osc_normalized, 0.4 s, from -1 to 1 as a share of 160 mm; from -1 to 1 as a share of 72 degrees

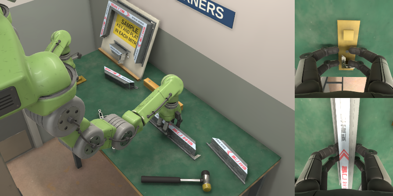R 579 -106 24, 0 0 -100, 100 1 0, 14, tips 19 -15 146, 18 16 146, -18 16 146, -18 -15 146. L 410 465 19, 0 0 -100, 0 -100 0, 21, tips 18 18 131, 18 -19 131, -18 -18 130, -18 18 130. Base. Camera -118 -808 1119, 47 57 -68, 77 -63 0

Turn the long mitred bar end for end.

[0.000, 0.000, 0.000, 0.000, 0.000, 0.000, 1.00, 0.000, 0.000, 0.000, 0.000, 0.000, 0.000, 0.000, 0.000, 0.000, 0.000, 0.000, 0.000, 0.000, -0.002, -0.081, 0.000, 0.000, 0.000, 0.80, 0.000, -0.030, 0.005, 0.000, 0.029, 0.005, 0.000, 0.032, 0.001, 0.000, -0.032, 0.000, 0.000, 0.000, 0.000]
